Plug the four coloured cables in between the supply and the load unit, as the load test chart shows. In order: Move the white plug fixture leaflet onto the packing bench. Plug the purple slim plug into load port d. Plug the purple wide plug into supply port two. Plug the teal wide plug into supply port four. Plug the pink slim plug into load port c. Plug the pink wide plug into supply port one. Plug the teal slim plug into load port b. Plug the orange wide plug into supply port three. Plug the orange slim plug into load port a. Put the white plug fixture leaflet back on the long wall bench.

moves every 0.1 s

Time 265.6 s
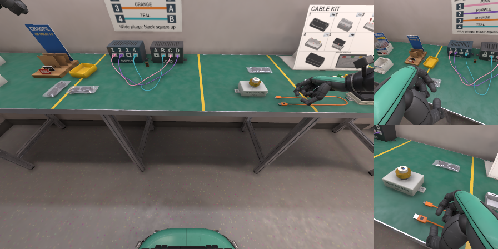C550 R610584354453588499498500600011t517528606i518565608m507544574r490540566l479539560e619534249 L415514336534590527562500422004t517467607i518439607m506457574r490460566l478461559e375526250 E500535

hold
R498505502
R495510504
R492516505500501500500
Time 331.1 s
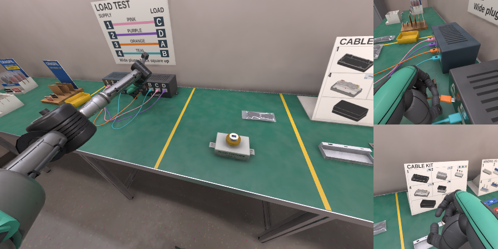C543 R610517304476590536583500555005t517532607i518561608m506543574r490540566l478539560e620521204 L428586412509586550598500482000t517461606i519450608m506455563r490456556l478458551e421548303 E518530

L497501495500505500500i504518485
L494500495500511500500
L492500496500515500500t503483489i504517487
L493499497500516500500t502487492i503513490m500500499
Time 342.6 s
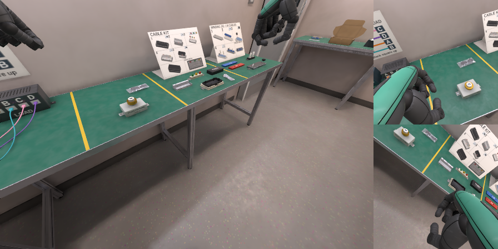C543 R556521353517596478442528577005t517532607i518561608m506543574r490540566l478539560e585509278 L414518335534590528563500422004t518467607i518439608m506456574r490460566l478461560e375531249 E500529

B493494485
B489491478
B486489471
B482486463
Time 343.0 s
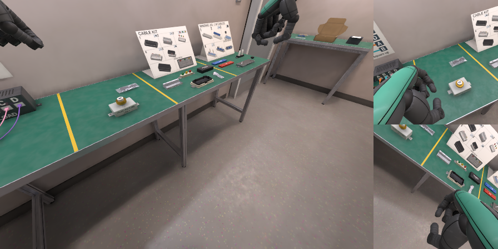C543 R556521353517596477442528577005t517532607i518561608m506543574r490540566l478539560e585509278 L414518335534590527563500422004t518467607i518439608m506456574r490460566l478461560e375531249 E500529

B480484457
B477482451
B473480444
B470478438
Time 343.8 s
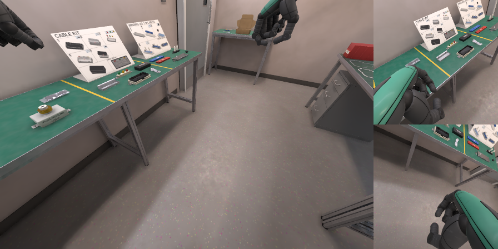C543 R556521353517596477442528577005t517532607i518561608m506543574r490540566l478539560e585509278 L414518335534590527563500422004t518467607i518439608m506456574r490460566l478461560e375531248 E500529

B460472418
B458471416
B458470415
B457470413
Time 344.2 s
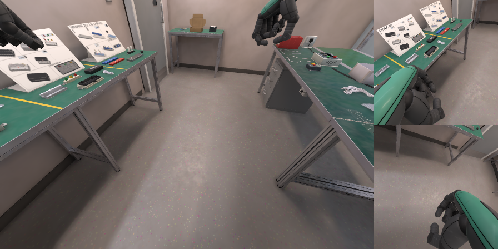C543 R556521353516596477442528577005t517532607i518561608m506543574r490540566l478539560e589509273 L414518335534590527562500422004t518467607i518439608m506456574r490460566l478461560e378531250 E500529

B457470413
B457470413
B458470414
B458471415
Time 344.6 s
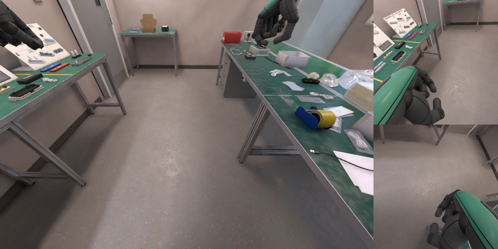C543 R556521353516596477442528577005t517532607i518561608m506543574r490540566l478539560e589509273 L414518335534590527563500422004t518467607i518439608m506456574r490460566l478461560e378531250 E500529

B459472417
B460472419
B462473422
B464474426
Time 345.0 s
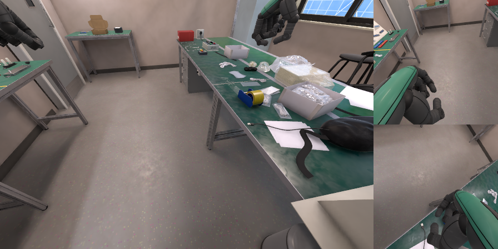C543 R556521353516596477442528577005t517532607i518561608m506543574r490540566l478539560e584509278 L414518335534590527563500422004t518467607i518439608m506456574r490460566l478461560e375531249 E500529

B466476431
B469477436
B471479441
B474481446
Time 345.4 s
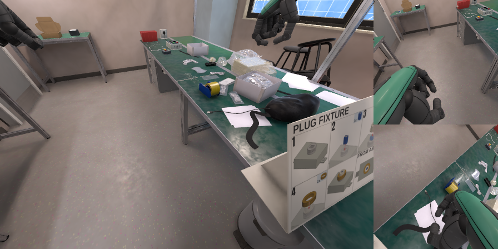C543 R556521353516596477442528577005t517532607i518561608m506543574r490540566l478539560e584509278 L414518335534590527563500422004t518467607i518439608m506456574r490460566l478461560e375531249 E500529

B477483452
B481485459
B484487466
B487490473
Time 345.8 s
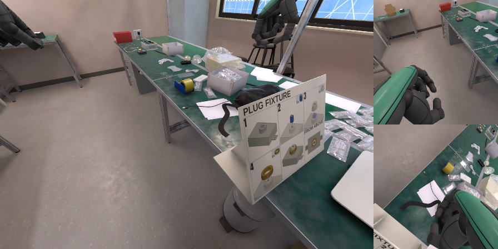C543 R556521353516596477442528577005t517532607i518561608m506543574r490540566l478539560e584509278 L414518335534590527563500422004t518467607i518439608m506456574r490460566l478461560e375531249 E500529

B490493480
B494495487
B497498494
hold
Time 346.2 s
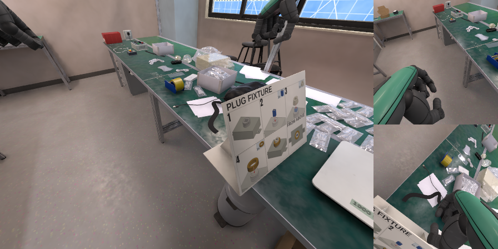C543 R556521353516596478442528577005t517532607i518561608m506543574r490540566l478539560e584509278 L414518335534590527563500422004t518467607i518439608m506456574r490460566l478461560e375531249 E500529

hold
hold
hold
hold
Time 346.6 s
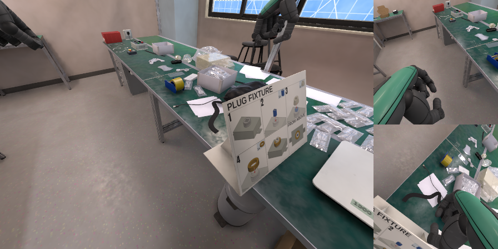C543 R556521353517596477442528577005t517532607i518561608m506543574r490540566l478539560e585509278 L414518335534590527563500422004t518467607i518439608m506456574r490460566l478461560e375531249 E500529

hold
hold
Ri500501501m500500501
Rt500494507i499509510m499501510
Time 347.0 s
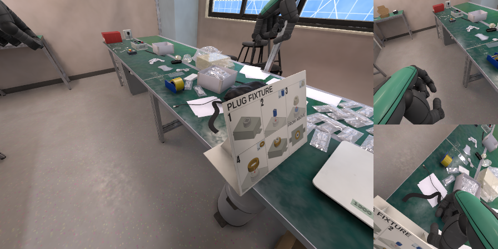C543 R556521353517596477442528577005t517533607i518561608m506543574r490540566l478539560e585509278 L414518335534590527563500422004t518467607i518439608m506456574r490460566l478461560e375531249 E500529

Rt500478517i499523517m499509530
Rt500466517i502537515m498537547
Rt500463509i505534506m500558540
Rt498476501i506520499m501554521
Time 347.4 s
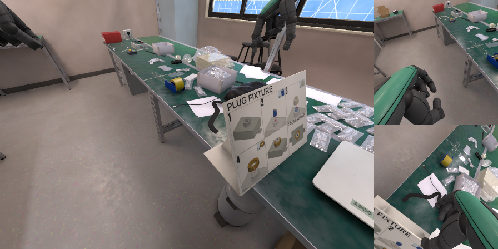C543 R556521353517596477442528577071t517501625i519599626m505574621r490540566l478539560e585509278 L414518335534590527563500422004t518467607i518439608m506456574r490460566l478461560e375531249 E500529

Rt498487498m501529503
Rm501512499
hold
R501503498t499506501i501495501m500494501
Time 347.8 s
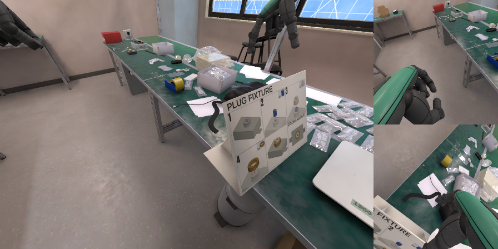C543 R556521353516596477442528577096t516488623i523605624m506605625r490540566l478539560e585509278 L414518335534590527563500422004t518467607i518439608m506456574r490460566l478461560e375531249 E500529

R505510494500502500500t499511501i501489501m500487500
R510520489500503500500t500513501i500488500m500487500
R514529484500504500500t500513500i500489500m500488500
R515535482500505500500t500512500i500489500m500488500
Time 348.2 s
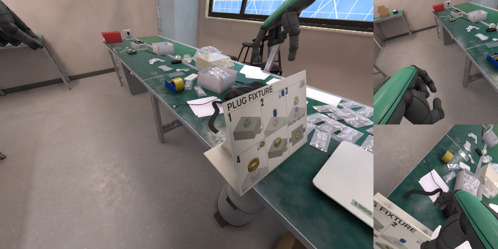C543 R560529349516596477445528579075t515502624i524592625m506591625r490540566l478539560e594515274 L414518335534590527563500422004t518467607i518439608m506456574r490460566l478461560e375531249 E500529

R514535483500505500500t500503500i500498500m500498500
R511532486t500514500i500492500m500493500r500500499l501500499
R508528489t500504500i500498500m500497500r500500501l501500500
R505527492500501501500i500495500m500495500e515510486
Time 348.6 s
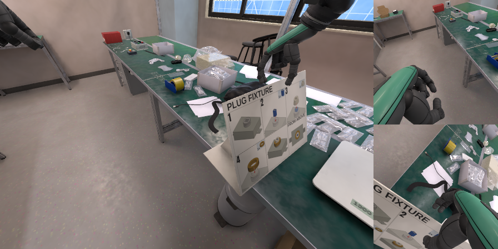C543 R565542343515596477449528581055t515514625i524584626m506583625r490540565l479539559e604523267 L414518335534590527563500422004t518467607i518439608m506456574r490460566l478461560e375531249 E500529

R504526493t500505500i500496500m500496500r501500500
R504523494500500500500t501518497i499490499m500491498r500500497l500500498
R503518495t500499500i500499500m501500500r500500499l499500500
R502512497m500503500r500500501l500500501
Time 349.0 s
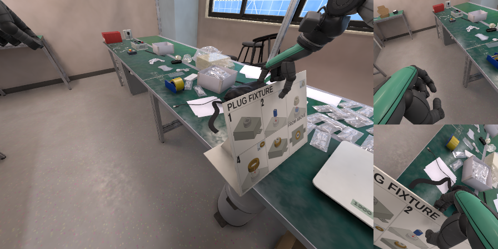C543 R566551341515596478449527582038t516524623i523577625m506576624r490540563l479539558e609526263 L414518335534590527563500422004t518467607i518439608m506456574r490460566l478461560e375531249 E500529

Rm500505501r500500503l500500501
hold
Rr500500504
hold
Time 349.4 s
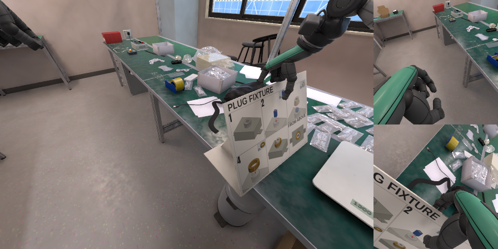C543 R566551342515597479449526582054t515512624i524581626m506581625r490540562l478539559e609526263 L414518335534590527563500422004t518467607i518439608m506456574r490460566l478461560e375532249 E500529

Rt500506500i500495500m500495500
R501507498t500505500
R501505499t500505500i500495500m500495500
R501504499t500504500i500495500m500495500
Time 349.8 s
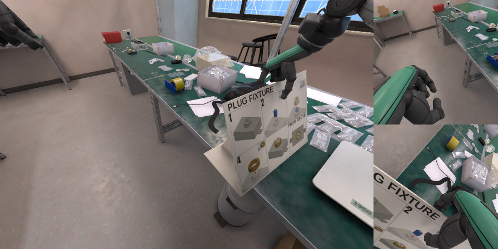C543 R566551341515596478449526582044t515517625i524576626m506576625r491540563l478539559e609526263 L414518335534590527563500422004t518467607i518439608m506456574r490460566l478461560e375531249 E500529

R501503499t500504500i500494500m500495500
Rt500504500i500494500m500495500
Rt500504500i500494500m500495500
Rt500505500i500494500m500495500
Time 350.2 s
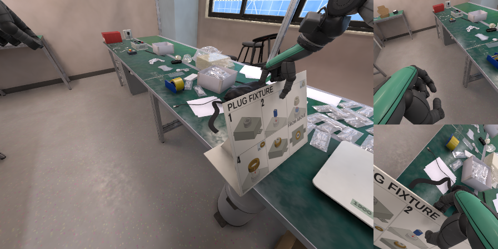C543 R566551341515596478449527582032t515522625i524568626m506570625r491540564l478539559e609526263 L414518335534590527563500422004t518467607i518439608m506456574r490460566l478461560e375531249 E500529

Rt500505500i500494500m500495500
R500504500t500505500i500494500m500495500
Rt500505500i500494500m500495500
Rt500505500i500494500m500495500
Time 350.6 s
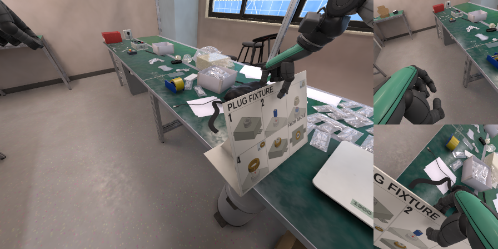C543 R566551341515596478449527582020t515528625i524561626m506563625r491540564l478539559e609526263 L414518335534590527563500422004t518467607i518439608m506456574r490460566l478461560e375531249 E500529

Rt500505500i500494500m500495500
Rt500505500i500494500m500495500
R501503499t500505500i500494500m500495500
R502502498t500505500i500494500m500495500
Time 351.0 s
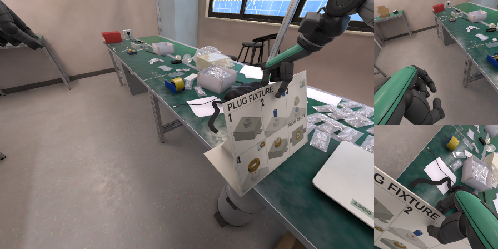C543 R566551341515596478449527582007t515534625i524555626m506557625r490540564l478539559e609526263 L414518335534590527563500422004t518467607i518439608m506456574r490460566l478461560e375531249 E500529

R504501495t500506500m500495500
R507498491t499506500i500498499m500495500
R509494487t499506500m500495500
R510490484t500506498i499494498m500497499
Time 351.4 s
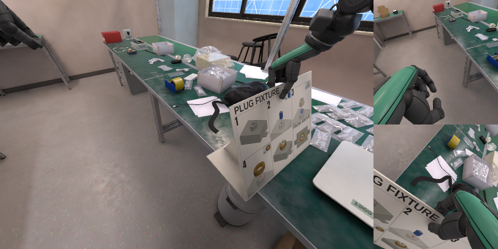C543 R568549337515596477449527582001t515538625i524554626m506553626r490540566l479539559e610526260 L414518334534590527563500422004t518467607i518439608m506456574r490460566l478461560e375531249 E500529

R510488483t503523490i496485495m499490494r500500498l500500498
R510487483t505537479i493477490m498483488r500500497l501500497
R509485485t507542473i492475487m498480486
R506478489r500500497l501501497
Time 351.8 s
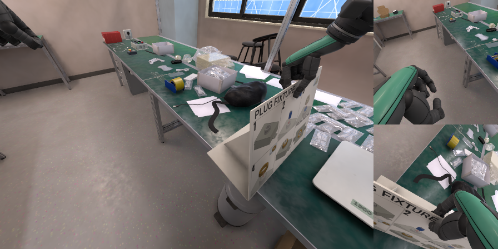C543 R572544330515596477449527582000t515540624i524550626m507552625r491540563l479539557e614526255 L414518335534590527563500422004t518467607i518439608m506456574r490460566l478461560e375531249 E500529

R504472494t507542473m497480487r500500497
R501468498l500501498
R500466499i492478488r500500497l500500498e492485509
R500465500e491483508
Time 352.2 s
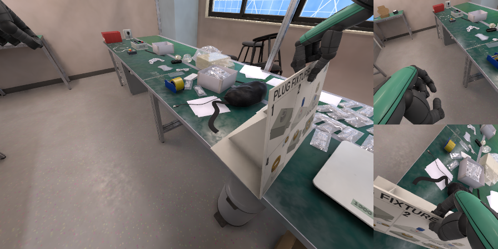C543 R573531329515596477449527582000t514540624i524549625m507552625r491540560l479540554e612521257 L414518334534590527563500422004t518467607i518439608m506456574r490460566l478461560e375531249 E500529

R500464500r500500497l500501498
R499464500
R499466499
R497468500499501500500t509543473r499501499l500501499
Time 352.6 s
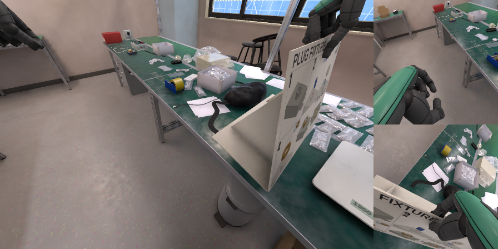C543 R573517329514596477449527582000t514539624i525549625m507552625r491540558l479541552e608515261 L414518335534590527563500422004t518467607i518439608m506456574r490460566l478461560e375531249 E500529

R494472500500503500500
R489480500500505499500
R484487500500508499500r500501499l500500499
R480492500500510500500
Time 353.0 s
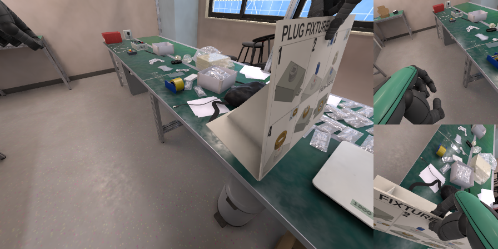C543 R568509330512596475457528586000t515539624i525549625m507552625r490541557l478542551e603510264 L414518335534590527563500422004t518467607i518439608m506456574r490460566l478461560e375531249 E500529

R478494500500510500500
R477495500500510500500r500502499e492493504
R477496500500510500500e492491503
R477496500500511500500e492490502
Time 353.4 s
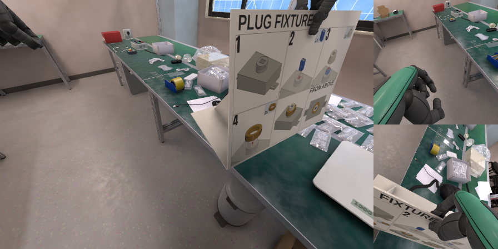C543 R558508330508596474470528591000t515539624i525549625m507552625r490543556l478542551e600507266 L414518334534590527563500422004t518467607i518439608m506456574r490460566l478461560e375531249 E500529

R477495500500511500500e491487501
R477495500500510500500e490488502
R477495500500510500500
R477495501500510500500
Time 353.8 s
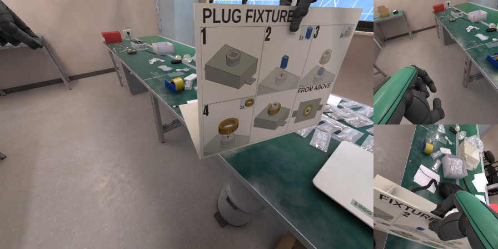C543 R549506330505596473482528594000t515539624i525549625m507552625r490543556l478542551e595502267 L414518335534590527563500422004t518467607i518439608m506456574r490460566l478461560e375531249 E500529

R477496501500511500500e487490504
R477496500500511500500e488486500
R478495499500510500500e487486501
R479495499500510500500e486490503
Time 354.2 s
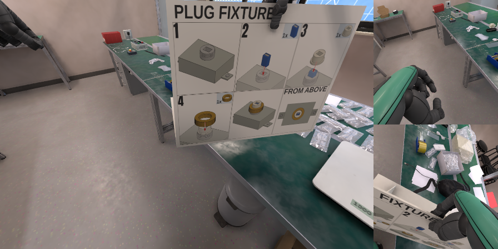C543 R540505330501596472497528596000t515539624i525549625m507552625r490543556l478542551e590498269 L414518335534590527563500422004t518467607i518439608m506456574r490460566l478461560e375531249 E500529

R480496500500510500500e485491504
R484497500500507500500t510543473e488493503
R489496500500505500500e492493500
R495498499e496495499
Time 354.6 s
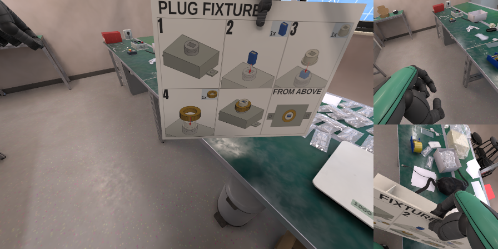C543 R532504330497596472508528596000t515539624i525549625m507552625r490543556l478542551e585495270 L414518335534590527563500422004t518467607i518439608m506456574r490460566l478461560e375532249 E500529

hold
hold
hold
hold
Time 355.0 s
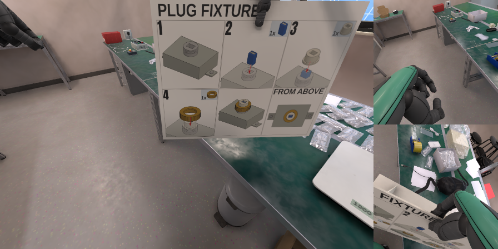C543 R532504330497596472508528596000t515539624i525550625m507552625r490543556l478542551e585494269 L414518335534590527563500422004t518467607i518439608m506456574r490460566l478461560e375531249 E500529

hold
hold
R501498499
hold
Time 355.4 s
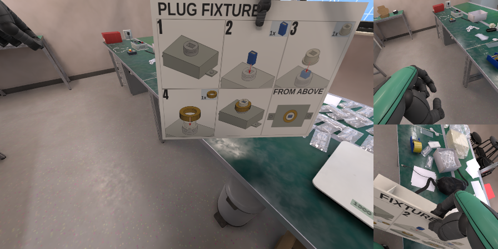C543 R533504330497596472508528596000t515539624i525549625m507552625r490543556l478542551e585494269 L414518335534590527563500422004t518467607i518439608m506456574r490460566l478461560e375531249 E500529

hold
hold
B500500501
B500502505
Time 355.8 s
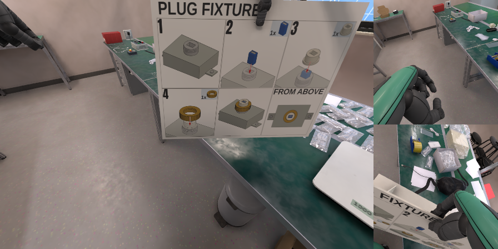C543 R533504330497596472508528596000t515539624i525549625m507552625r490543556l478542551e585494269 L414518335534590527563500422004t518467607i518439608m506456574r490460566l478461560e375531249 E500529

B501506512
Rt510544472 B501509520
B501512528
B501515535
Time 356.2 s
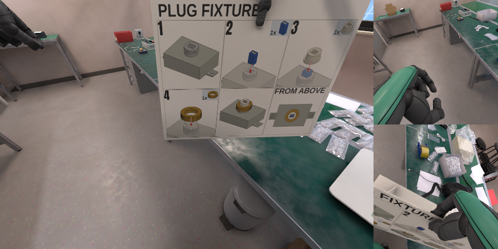C543 R533504330497596472508528596000t515540624i525550625m507552625r490543556l478542551e587494268 L414518335534590527563500422004t518467607i518439608m506456574r490460566l478461560e376531250 E500529

B502518541
B502520547
B502523554
B502526560
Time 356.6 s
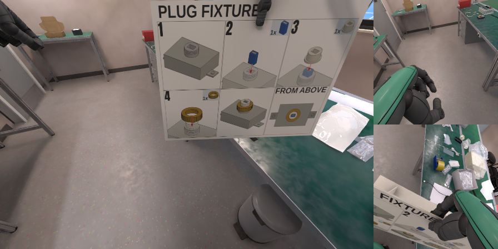C543 R533504330497596472508528596000t515540624i525550626m507552624r490543556l478542551e588494267 L414518335534590527563500422004t518467607i518439608m506456574r490460566l478461560e377531251 E500529

B502528565
B502530569
B502532574
B502533577
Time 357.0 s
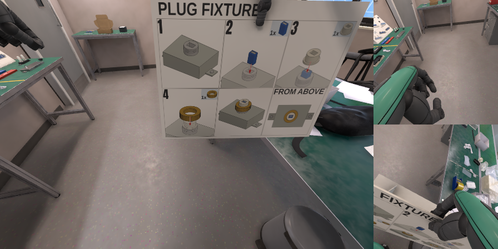C543 R533504330497596472508528596000t515540624i525550626m507552625r490543556l478542551e589494266 L414518335534590527563500422004t518467607i518439608m506456574r490460566l478461560e378531252 E500529

B502535581
B502536583
B502537585
B501537587
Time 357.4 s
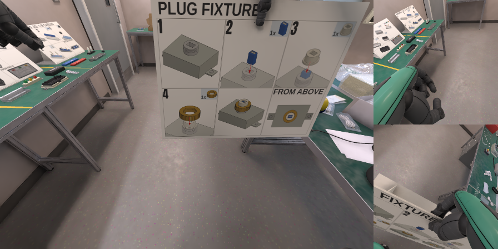C543 R533504330497596472508528596000t515540624i525550626m507552625r490543556l478542551e589494266 L414519335534590527563500422004t518467607i518439608m506456574r490460566l478461560e379531252 E500529

B501538588
B502538587
B502538586
B502537586
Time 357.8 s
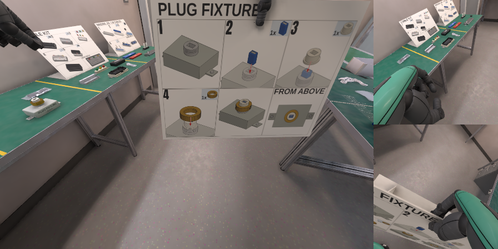C543 R533504330497596472508528596000t515540624i525550626m507552625r490543556l478542551e589494266 L414519335534590527563500422004t518467607i518439608m506456574r490460566l478461560e379531252 E500529

Rt511544472i491477488m498479487 B502536584
B502535581
B502534578
R500498498 B502532575
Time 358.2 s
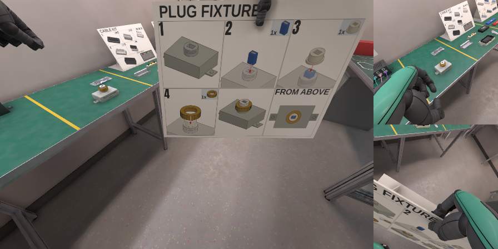C543 R533504330497596472508528596000t516539624i525550626m506551625r490543556l478542551e589494267 L414519335534590527563500422004t518467607i518439608m506456574r490460566l478461560e378531252 E500529

B502530571
B502529566
B502526561
B502524555
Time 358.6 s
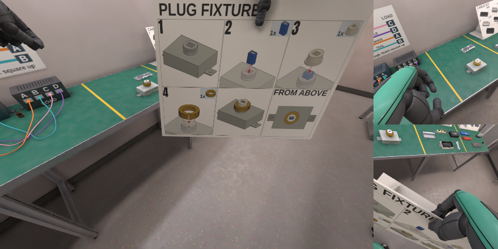C543 R532504330497596472508528596000t516539624i525550626m506551625r490543556l478542551e588494267 L414519335534590527563500422004t518467607i518439608m506456574r490460566l478461560e378531251 E500529

B502521549
B501519542
B501515536
B501512529
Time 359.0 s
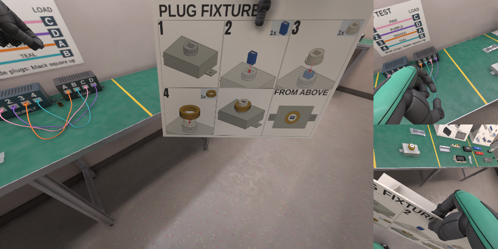C543 R532504330497596472508528596000t516539624i525550626m506551625r490543556l478542551e585494269 L414519335534590527563500422004t518467607i518439608m506456574r490460566l478461560e375531249 E500529

B501509522
B501507515
B501503508
B502501504
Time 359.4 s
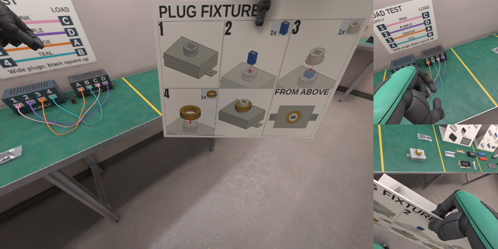C543 R532504330497596472508528596000t516539624i525550626m506551625r490543556l478542551e585494269 L414519335534590527563500422004t518467607i518439608m506456574r490460566l478461560e376531249 E500529

B505502508
B511504515
B516506523
Rm499481487 B521509530
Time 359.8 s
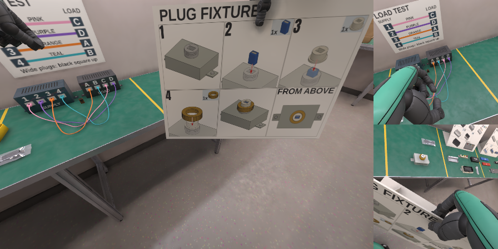C543 R532504330497596473508528596000t516539624i525550626m506551625r490543556l478542551e586494268 L414518335534590527563500422004t518467607i518439608m506456574r490460566l478461560e376532249 E500529

B525511537
B529512542
B532513548
B535514552
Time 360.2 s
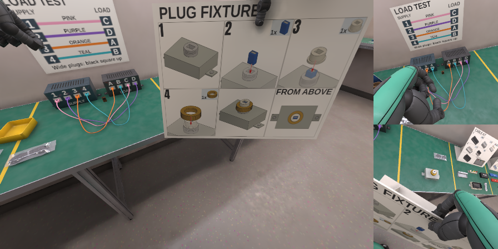C543 R532504330497596472508528596000t516539624i525550626m506551625r490543556l478542551e587494266 L414518335534590527563500422004t518467607i518439608m506456574r490460566l478461560e376532249 E500529

B537516555
B539517557
B540517558
B539516558
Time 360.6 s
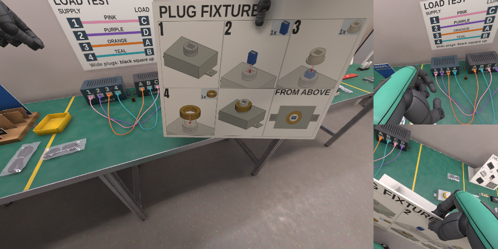C543 R532504330497596472508528596000t516539624i525550626m506551625r490543556l478542551e587494265 L414519335534590527563500422004t518467607i518439608m506456574r490460566l478461560e377531249 E500529

B538516557
B537516555
B535515551
B532513547
